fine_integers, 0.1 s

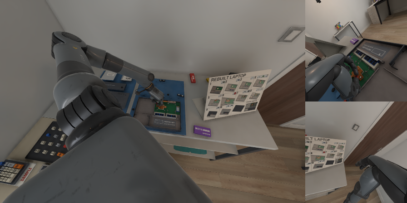R 581 -242 430, 0 0 -100, 100 0 0, 96, tips 17 -13 122, 29 106 123, 6 107 125, -18 107 121. L 405 336 47, 1 -4 -100, -43 90 -4, 0, tips 17 -33 107, 25 -55 110, 6 -45 66, -13 -42 59. Base. Head 48 55. Camera 98 53 662, 39 43 -82, 74 -68 0
58096,-24201,42985,-22203,-22214,-1,9600,1685,-1271,12193,2906,10597,12349,560,10701,12461,-1797,10680,12108,40486,33605,4675,-6845,30642,-603,11,1720,-3329,10712,2463,-5508,10997,560,-4473,6584,-1345,-4216,5881,0,0,0,8291,9545

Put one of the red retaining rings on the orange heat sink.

58150,-24174,42965,-22205,-22216,-1,9600,1682,-1267,12195,2905,10593,12351,560,10697,12462,-1797,10676,12109,40245,32874,3963,-7443,30530,-749,0,1818,-3704,10630,2464,-5005,10652,560,-4477,6568,-1332,-4222,5867,-3,0,1,8280,9541
